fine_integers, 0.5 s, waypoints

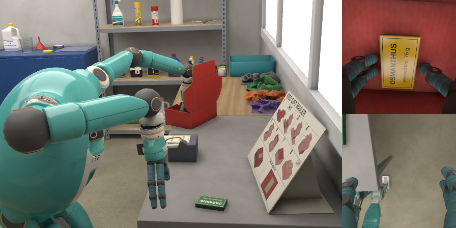R 415 -317 953, 12 0 -99, -1 -100 0, 126, tips 0 -75 145, 12 74 147, -12 74 147. L 404 696 819, 0 1 -100, -51 -86 -1, 66, tips 0 42 145, 12 -41 147, -12 -42 147. Base. Camera 573 -1273 1463, -13 94 -30, 99 12 -4
41477,-31739,95293,31341,-155,1813,12610,0,-7533,14544,1152,7408,14691,-1151,7437,14665,40356,69604,81944,-30243,8268,-44,6581,0,4164,14519,1152,-4103,14651,-1152,-4151,14650,0,0,0

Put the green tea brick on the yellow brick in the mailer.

41469,-31736,95266,31342,-153,1813,12610,0,-7522,14550,1152,7398,14698,-1152,7436,14674,40415,69673,87427,-30245,8267,-43,6800,0,4274,14513,1152,-4292,14648,-1151,-4251,14650,-6,14,0
